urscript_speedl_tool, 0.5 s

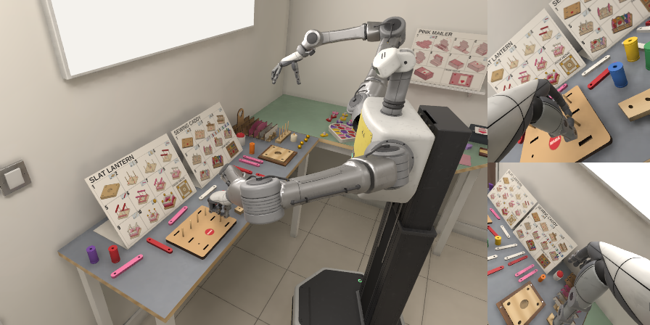R 220 503 1584, 0 100 0, -99 0 16, 104, tips 9 -10 133, 25 112 135, 7 113 135, -11 113 131. L -81 867 1006, -7 100 4, 86 8 -51, 0, tips 18 -42 122, 20 -59 124, 7 -47 69, -12 -43 65. Base. Camera 1720, 1 52 85, 100 -2 0

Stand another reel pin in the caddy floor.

speedl(in_tool([0.000, 0.000, 0.000, 0.00, 0.00, 0.00]), a=5) # right
rq_move(0) # right
set_thumb([0.000, 0.000, 0.000]) # right
set_index([0.000, 0.000, 0.000]) # right
set_middle([0.000, 0.000, 0.000]) # right
set_ring([0.000, 0.000, 0.000]) # right
speedl(in_tool([0.001, 0.001, 0.017, 0.00, 0.00, 0.00]), a=5) # left
rq_move(255) # left
set_thumb([0.000, 0.000, 0.000]) # left
set_index([0.000, 0.000, 0.000]) # left
set_middle([0.000, 0.000, 0.000]) # left
set_ring([0.000, 0.000, 0.000]) # left
set_base([0.000, 0.000, 0.000])
